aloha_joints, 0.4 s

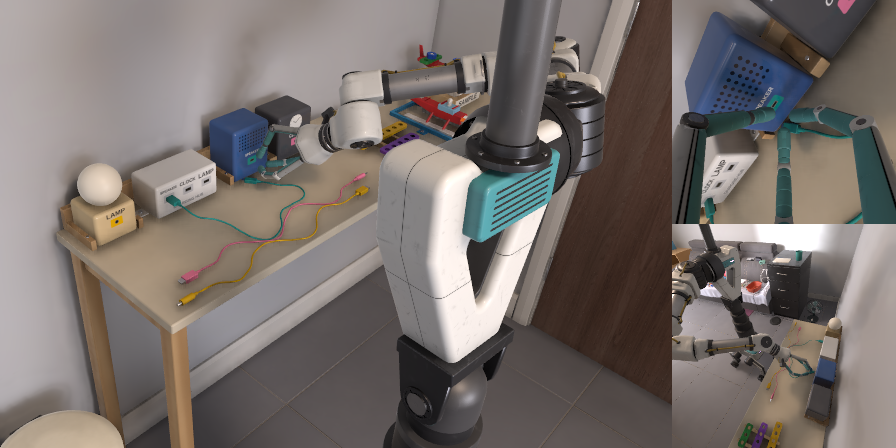R joints 79 61 -93 105 -150 38 62, 701 -234 51, 78 16 -60, -59 -13 -80, 17, tips 0 -18 199, 11 7 199, -12 7 200. Torso joints 285. Base. Camera -318 578 831, 56 -59 -58, -68 -73 8
[1.383, 1.070, -1.628, 1.839, -2.610, 0.660, 1.085, 0.10, 0.000, -0.018, 0.199, 0.011, 0.007, 0.199, -0.012, 0.007, 0.200, 0.285, 0.000, 0.000, 0.000]

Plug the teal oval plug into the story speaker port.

[1.631, 1.094, -1.988, 1.664, -1.931, 0.285, 0.358, 0.00, 0.000, -0.007, 0.196, -0.001, -0.001, 0.194, 0.001, -0.001, 0.194, 0.285, 0.000, 0.000, 0.000]
